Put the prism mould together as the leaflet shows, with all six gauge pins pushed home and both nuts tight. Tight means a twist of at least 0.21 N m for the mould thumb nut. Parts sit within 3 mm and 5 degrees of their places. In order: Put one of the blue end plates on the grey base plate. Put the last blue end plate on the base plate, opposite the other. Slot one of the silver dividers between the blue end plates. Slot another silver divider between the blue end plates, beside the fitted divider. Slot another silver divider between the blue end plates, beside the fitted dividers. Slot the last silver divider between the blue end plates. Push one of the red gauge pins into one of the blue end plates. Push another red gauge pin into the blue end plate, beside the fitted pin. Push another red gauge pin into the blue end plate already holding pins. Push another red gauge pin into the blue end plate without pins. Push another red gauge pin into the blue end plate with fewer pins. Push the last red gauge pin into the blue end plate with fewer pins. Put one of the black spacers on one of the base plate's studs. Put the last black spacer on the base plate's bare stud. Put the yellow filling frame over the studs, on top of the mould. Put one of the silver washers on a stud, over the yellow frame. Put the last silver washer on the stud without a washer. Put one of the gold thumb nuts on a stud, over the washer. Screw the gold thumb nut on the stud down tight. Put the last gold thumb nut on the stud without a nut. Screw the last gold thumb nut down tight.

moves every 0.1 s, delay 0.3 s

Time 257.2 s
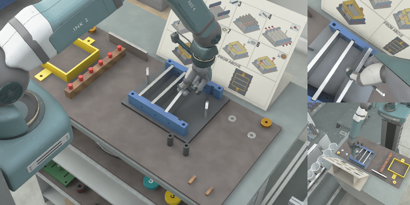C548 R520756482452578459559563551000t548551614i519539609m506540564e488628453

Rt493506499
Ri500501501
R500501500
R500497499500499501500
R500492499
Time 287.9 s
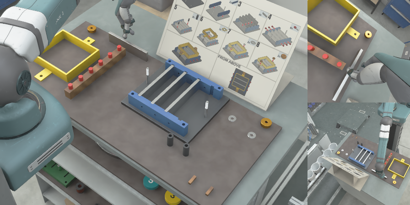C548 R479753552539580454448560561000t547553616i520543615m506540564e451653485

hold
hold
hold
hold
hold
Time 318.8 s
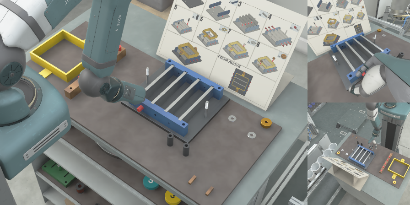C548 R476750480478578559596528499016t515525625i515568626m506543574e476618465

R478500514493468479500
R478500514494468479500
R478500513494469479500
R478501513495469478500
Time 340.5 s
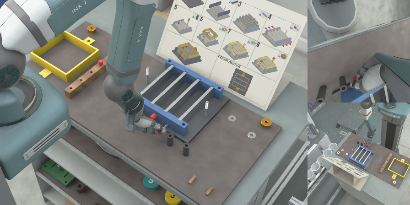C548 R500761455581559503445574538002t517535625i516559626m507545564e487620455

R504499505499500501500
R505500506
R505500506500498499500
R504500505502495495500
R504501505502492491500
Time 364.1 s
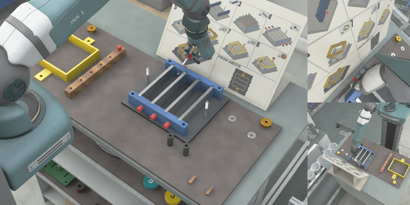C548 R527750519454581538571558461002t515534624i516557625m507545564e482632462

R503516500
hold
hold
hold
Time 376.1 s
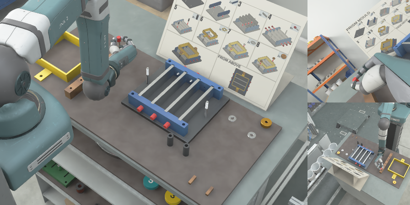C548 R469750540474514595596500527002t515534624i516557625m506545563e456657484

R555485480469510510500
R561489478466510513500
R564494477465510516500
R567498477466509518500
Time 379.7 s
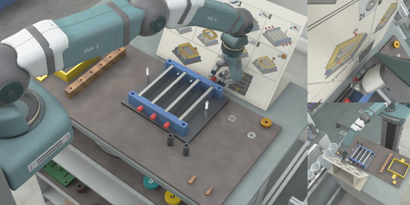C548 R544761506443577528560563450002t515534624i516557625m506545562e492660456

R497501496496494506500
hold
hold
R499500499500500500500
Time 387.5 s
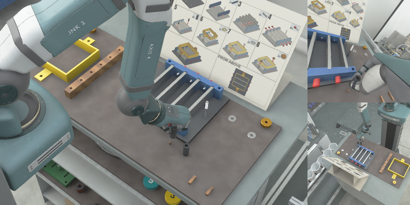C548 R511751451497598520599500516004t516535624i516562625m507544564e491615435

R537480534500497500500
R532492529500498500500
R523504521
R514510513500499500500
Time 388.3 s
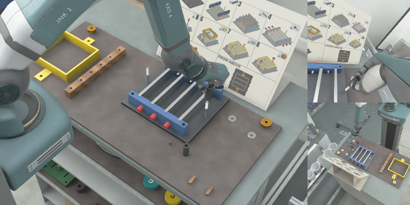C548 R535736472495598520597500523004t516535624i515562625m507545563e482603436

hold
R499504499501499497500
R497508498501498494500
R496509498501497493500
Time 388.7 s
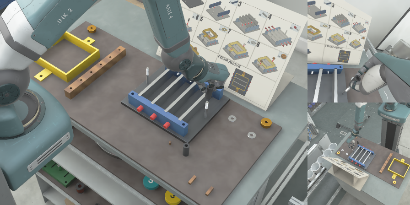C548 R535737472496598520597499523004t516535624i515562625m507545563e482604436

R497508499501497494500t500511497i502488496
R498507499
R499506499
R500506500
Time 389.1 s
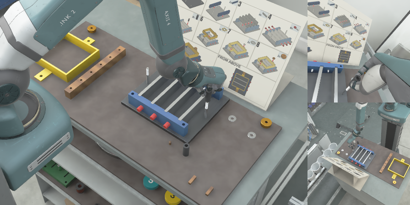C548 R534739472502598521596493525004t516535624i515562625m507545563e484606437

R501505500
R500503500
hold
hold
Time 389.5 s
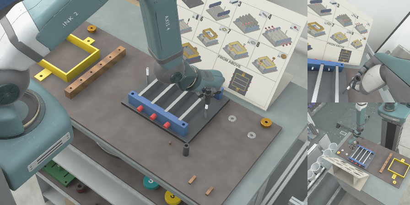C548 R534742472504597522596490526004t515534624i515561625m507545563e485609438

R500508500
R501515500500501501500
R501519500
R500520500500501501500
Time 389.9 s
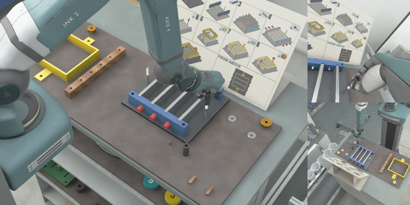C548 R534743472505597522596490526004t515534624i515561625m507545563e486610439

R500520500500501501500
R500520500500501501500
R500517500500501501500
R500513499500501501500
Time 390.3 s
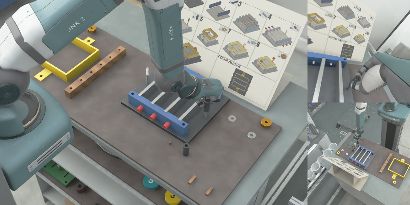C548 R534751472503597522596491525004t515534624i515561625m507545563e489616440

R500507499
hold
hold
hold
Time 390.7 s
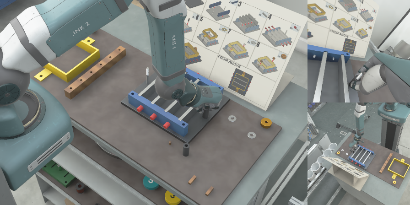C548 R534758472502597522597493524004t515534624i515561625m507545563e492622442

Rt500506498i501494498
Rt500499500i500499500
Rt500498500i500502500
Rt500496500i500504500
Rt500490500i500509500m500500502
Ri500509500m500501504
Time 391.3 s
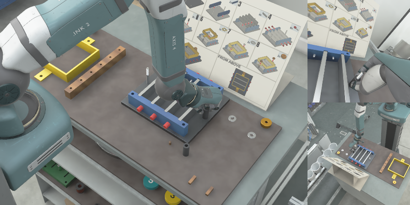C548 R534758472502597522597493524006t515533624i515562625m507545563e492623442

Ri500504500m500498508
Rm500498508
hold
Rm499500503
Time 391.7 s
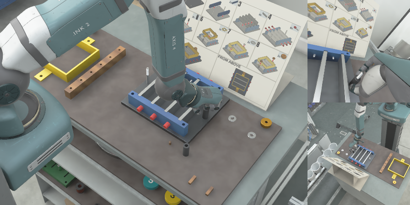C548 R534758472502597522597493524018t515525624i515570625m507545565e492623442

R500491500
R500475500
R495466490498499500500m500500501
R486468473494498500500
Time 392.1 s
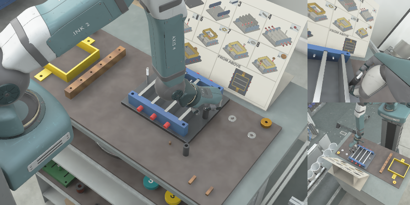C548 R534758472502597522597493524020t515523624i515571625m506543573e492623442

R480481459491497500500
R478498453490496500500
R478510454490497500500
R481515460491498501500
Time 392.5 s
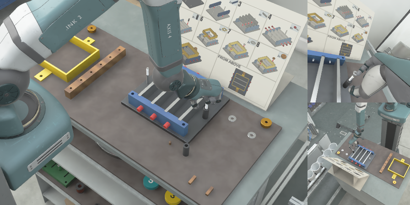C548 R531746466502598518596493526020t515523624i516571625m506543574e487611437

R486515468493498501500
R490514476495499501500
R493510484497499501500
hold
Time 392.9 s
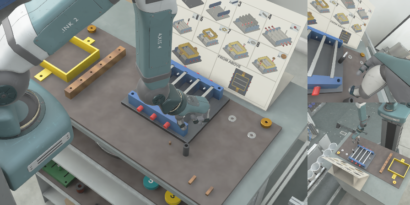C548 R522748448501600505595498531020t515523624i516571625m506543574e489609430

R500501498
R501500499500500500500
hold
hold
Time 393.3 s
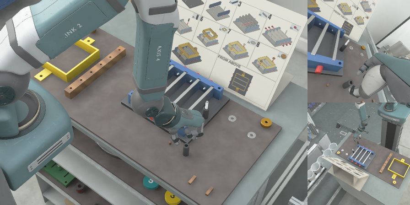C548 R518752441500600500595500532020t515523624i516571625m506543574e492611428

R501510500
R501519500
R501520500
R501515500
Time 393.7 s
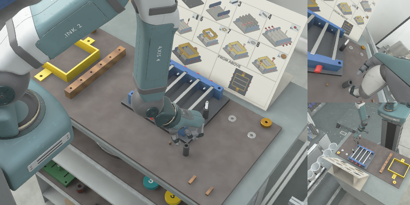C548 R519752440500600500595500532020t515523624i516571625m506543574e492611427

R500508500
R500503500
hold
hold
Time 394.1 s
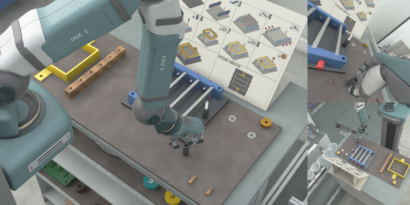C548 R519760440500600500595500532020t515523624i516571625m506543574e496619429

Rt500504500i500497500
hold
Rt500504500i500497500
Rt500504500i500497500
Ri500497500
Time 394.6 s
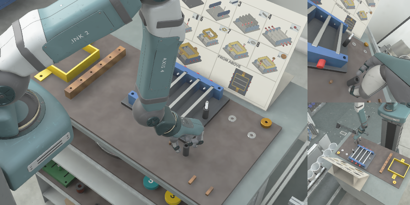C548 R519761440500600500595500532019t515523624i516570625m506543574e496620429

Rt500503500i500497500
Rt500503500i500496500
Rt500503500
Rt500503500i500496500
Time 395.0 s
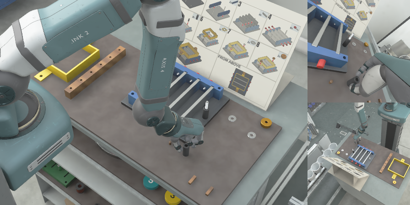C548 R519760440500600500595500532013t515528624i516567625m506543574e496620429

Rt500504500i500496500
Ri500496500
Rt500501499i500498499
Rt500506498i501494498m500500498
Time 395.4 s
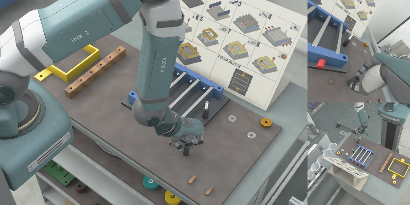C548 R519760440500600500595500532007t516532624i516563625m506543574e496620429

Rt501511496i502489496m500500497
Rt501512496m500500497
Ri501489496m500500497
Rm500500497
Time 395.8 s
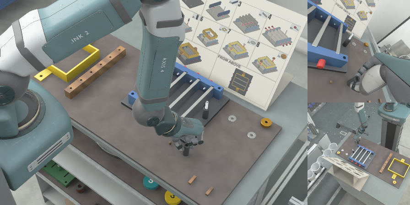C548 R519760440500600500595500532005t516533624i516561625m506543573e496620429

Rm500500497
Rm500500497
R500497501
R498485504500499500500m500500497
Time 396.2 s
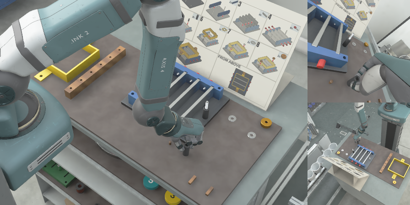C548 R519760440500600500595500532004t516534624i516560625m506544569e496620429

R495473510500497500500
R489466523500493500500m500500497
R484465538500488500500
R480469548500485500500
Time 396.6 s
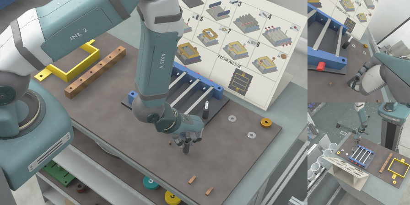C548 R519758441500600500595500532004t516534624i516560625m506544567e495617429

R477473552500485500500t500511497m500501499
R476477555500484501500
R475480557500484501500
R475484559501484500500
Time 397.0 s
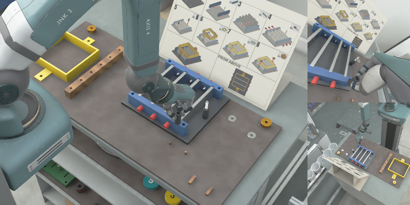C548 R512743458501600499587500549004t516534624i516560625m506544564e483604435

R475486559501485500500
R475491556500486501500
R476496551500488501500
R479501545501490500500
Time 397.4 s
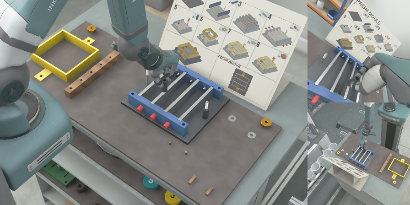C548 R503735481501600499574500568004t515534624i516560625m506545563e469597444

R483505537501492500500
R488508526500494500500
R492509516
R495507508501499500500
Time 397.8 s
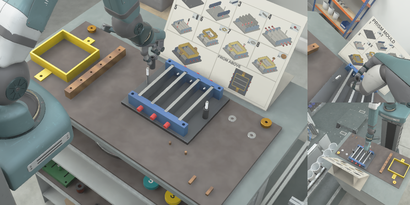C548 R495733501501600499561500579004t515534624i516560625m506545563e462597451

hold
hold
hold
R500504499501500500500
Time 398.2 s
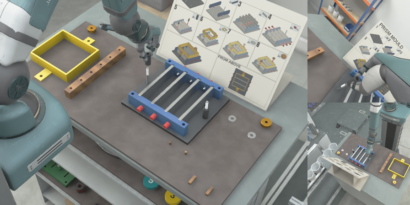C548 R492736506500600500558500582004t515534624i516560625m506545563e461601456

R500508499502501499500
R499509498502501499500
R499508498502500499500
R500507499
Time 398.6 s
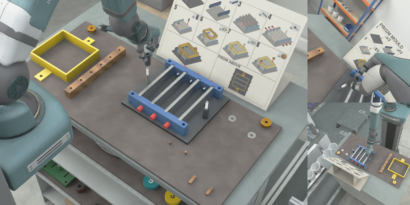C548 R492737506501600501558499581004t515534624i516560625m506545563e461601457

R500506500
R500506500
R500506500
hold
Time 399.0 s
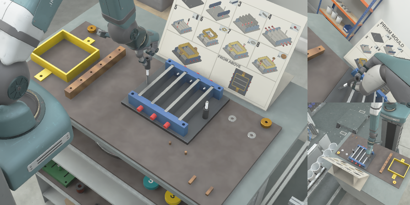C548 R492741506502600503558496581004t515534624i516560625m506545563e463604459

hold
hold
R500507499
R500515500
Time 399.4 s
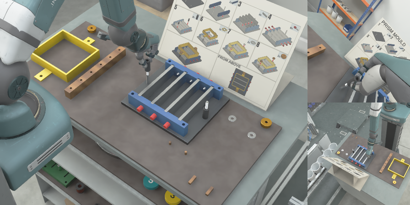C548 R492743506502600503558497581004t515534624i516560625m506545563e463606460

R501520500
R500521500
R500521499500501500500
R500520500
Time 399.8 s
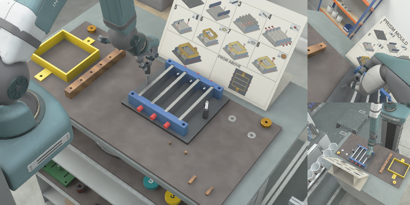C548 R492746506502600503558496581004t515534624i516560625m506545563e465609462

R500517500
R500513500500500500500
R500507499
R500503499
